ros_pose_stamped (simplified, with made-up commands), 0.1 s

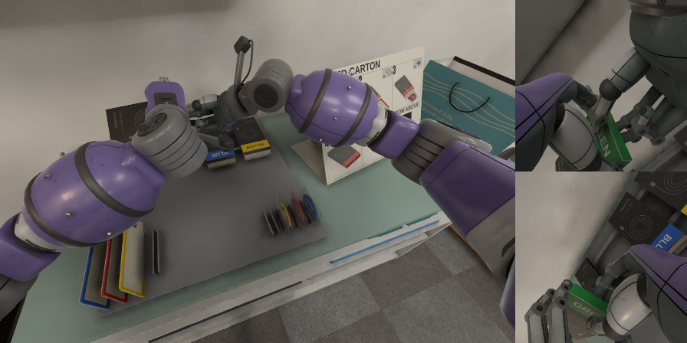R 594 9 220, 18 98 -11, 59 -20 -78, 26, tips 15 26 124, 24 67 126, 7 67 125, -10 40 66. L 596 25 221, 63 18 -76, -78 9 -62, 81, tips 16 1 124, 23 -95 126, 6 -95 125, -10 -44 56. Base. Head -19 49. Camera 167 -25 488, 62 -21 -76, -32 -95 0
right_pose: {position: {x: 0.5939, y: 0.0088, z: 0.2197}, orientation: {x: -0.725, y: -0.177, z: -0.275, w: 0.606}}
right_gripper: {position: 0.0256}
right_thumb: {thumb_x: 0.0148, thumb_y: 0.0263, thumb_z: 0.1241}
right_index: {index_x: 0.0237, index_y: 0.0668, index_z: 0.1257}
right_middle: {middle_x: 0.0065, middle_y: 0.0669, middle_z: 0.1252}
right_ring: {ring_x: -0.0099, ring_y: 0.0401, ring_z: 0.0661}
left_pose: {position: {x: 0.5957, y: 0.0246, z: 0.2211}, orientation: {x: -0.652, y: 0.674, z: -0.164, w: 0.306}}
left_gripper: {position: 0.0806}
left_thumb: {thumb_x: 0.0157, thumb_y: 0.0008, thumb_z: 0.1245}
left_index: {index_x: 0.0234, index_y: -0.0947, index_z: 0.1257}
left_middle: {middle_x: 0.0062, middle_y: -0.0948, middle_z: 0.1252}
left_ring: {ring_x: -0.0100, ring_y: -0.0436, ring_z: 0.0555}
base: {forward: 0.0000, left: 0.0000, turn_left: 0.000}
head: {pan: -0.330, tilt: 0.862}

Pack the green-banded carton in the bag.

right_pose: {position: {x: 0.5940, y: 0.0122, z: 0.2196}, orientation: {x: -0.725, y: -0.177, z: -0.276, w: 0.606}}
right_gripper: {position: 0.0257}
right_thumb: {thumb_x: 0.0148, thumb_y: 0.0269, thumb_z: 0.1241}
right_index: {index_x: 0.0236, index_y: 0.0669, index_z: 0.1257}
right_middle: {middle_x: 0.0061, middle_y: 0.0670, middle_z: 0.1248}
right_ring: {ring_x: -0.0099, ring_y: 0.0401, ring_z: 0.0662}
left_pose: {position: {x: 0.5956, y: 0.0244, z: 0.2213}, orientation: {x: -0.652, y: 0.674, z: -0.164, w: 0.306}}
left_gripper: {position: 0.0655}
left_thumb: {thumb_x: 0.0165, thumb_y: -0.0301, thumb_z: 0.1235}
left_index: {index_x: 0.0228, index_y: -0.0774, index_z: 0.1266}
left_middle: {middle_x: 0.0065, middle_y: -0.0826, middle_z: 0.1242}
left_ring: {ring_x: -0.0100, ring_y: -0.0437, ring_z: 0.0554}
base: {forward: -0.0001, left: -0.0001, turn_left: 0.000}
